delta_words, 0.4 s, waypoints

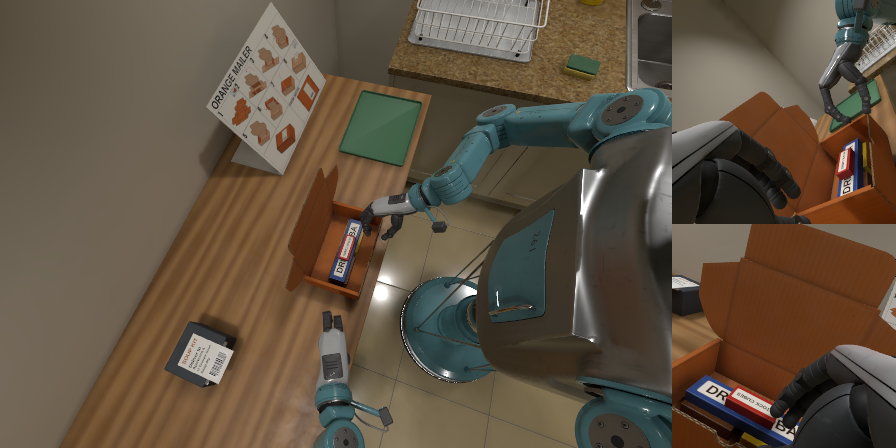R 52 748 279, -25 90 -35, -94 -14 32, 27, tips 15 25 124, 21 67 125, 4 68 125. L -49 700 46, -6 87 48, 14 49 -86, 17, tips 15 -30 124, 21 -61 125, 4 -63 125. Base. Camera 1762, -6 92 38, 100 7 0

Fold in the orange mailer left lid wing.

R right 1 down 1 tipnear 1 tipleft 1 close 7t500506499i500496500m500499500 L left 1 up 1 away 7 tipaway 3 cw 3 tipleft 1 close 13t500494500i500508500m500508500 B500500500
